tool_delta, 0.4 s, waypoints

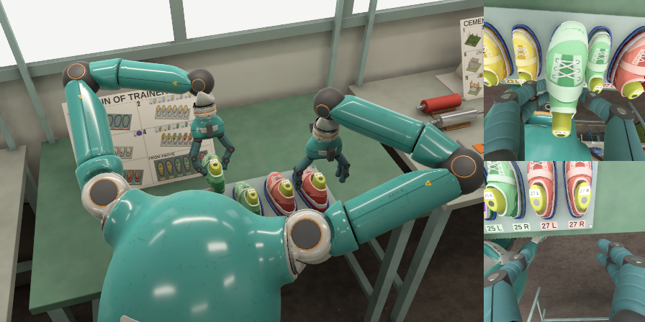R 181 817 820, 0 100 -1, 96 0 27, 100, tips 0 -59 146, 12 58 147, -12 58 147. L -95 840 899, 10 93 -35, 96 0 27, 40, tips 0 28 145, 12 -30 146, -12 -28 146. Base. Camera 1015, -1 67 74, 100 2 0

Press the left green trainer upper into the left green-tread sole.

R500500500500500500501t500500500i500500500m500500500 L495493574500499500485t500468487i500529490m500528490 B500500500
